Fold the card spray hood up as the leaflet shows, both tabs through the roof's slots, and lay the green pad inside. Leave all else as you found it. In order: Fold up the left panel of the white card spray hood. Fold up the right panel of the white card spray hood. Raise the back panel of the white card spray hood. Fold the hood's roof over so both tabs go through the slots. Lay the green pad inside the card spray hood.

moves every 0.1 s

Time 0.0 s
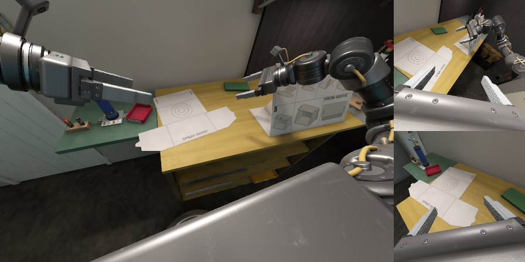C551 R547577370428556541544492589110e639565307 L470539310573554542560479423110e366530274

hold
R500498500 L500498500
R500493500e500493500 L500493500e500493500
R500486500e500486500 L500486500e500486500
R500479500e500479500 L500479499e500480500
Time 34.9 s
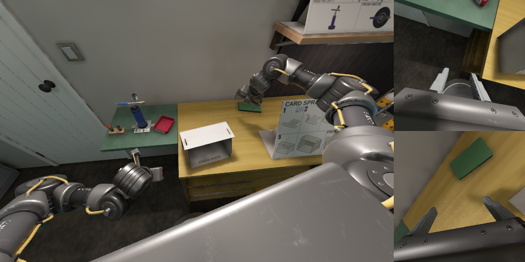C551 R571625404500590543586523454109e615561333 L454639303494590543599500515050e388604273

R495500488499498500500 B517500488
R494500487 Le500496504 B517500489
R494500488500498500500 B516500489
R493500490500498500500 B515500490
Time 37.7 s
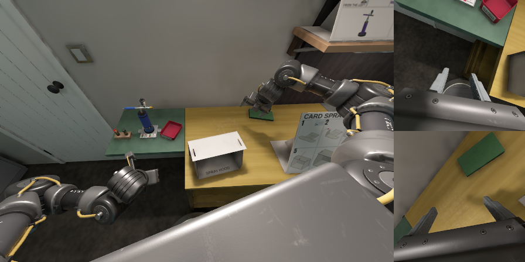C551 R578625388500590543585523452109e627561323 L449639300492590543598500519050e384602273

R522500490500504500500 L499500499500499500500 B500500522
R523500490500504500500 L499500499 B500500523
R524500489500504500500 L498500499 B500500523
R525499487500504500500 L498500499 B500500524
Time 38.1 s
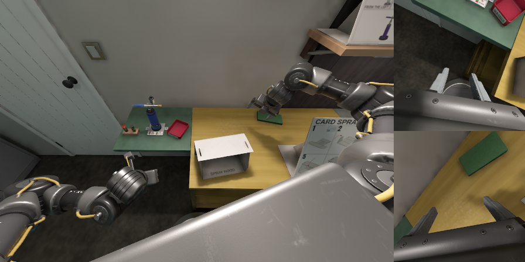C551 R588626384503590543582523448109e633559316 L449639300491590543598500520050e384602272

R526499486500504500500 B500500524
R527500485499505500500 L499500499 B500500525
R527500485499505500500 L499500499500499500500 B500500525
R527500485500505500500 B500500526
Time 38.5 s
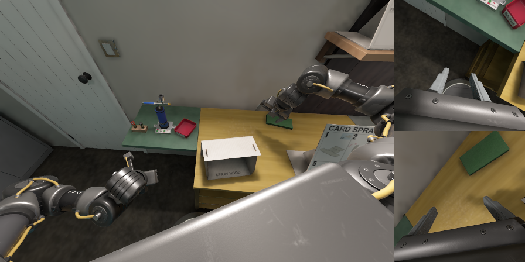C551 R598625378505590543579522442109e639556308 L449639300491590543598500521050e384602272

R527500483500505500500 L499500500 B500500526
R528500482500505500500 L499500499 B500500527
R528499481500505500500 B499500527
R528500481500505500500 B499500526
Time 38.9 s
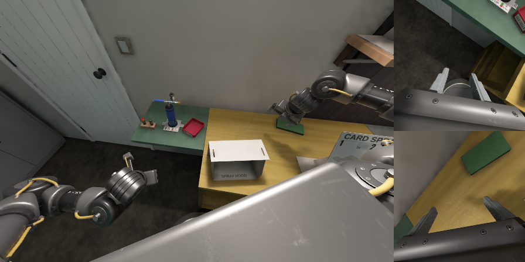C551 R609625370508590542574522437109e645553299 L448639300491590543598500521050e384602272

R528500480500506500500 L500500500 B500500526
R528500480500505500500 B500500526
R527500480500505500500 B500500526
R526500479500505500500 B500500525
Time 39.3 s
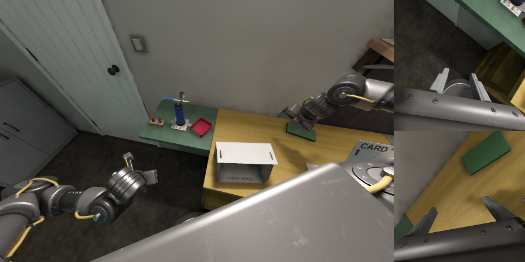C551 R619625363511590542570523432109e649547289 L448639300491590543598500521050e383602271

R525499478500505500500e509490475 B500500525
R525499479500505500500 L500500500 B500500524
R524500479500505500500 L501500501 B500500524
R523500478500505500500 B500500524
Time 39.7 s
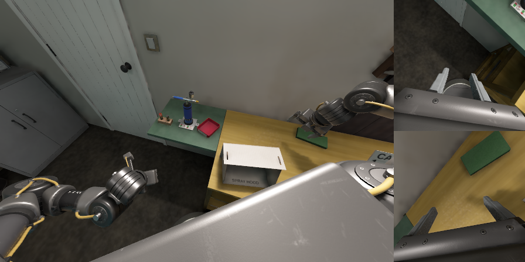C551 R630625354514590541564523427109e653543278 L449639300491590543598500521050e384602272

R522500479500505500500 B500500523
R522500479500505500500 L501500500500501500500 B500500522
R521500479500505500500 B500500520
R520500479500504500500 L502500501 B500500519
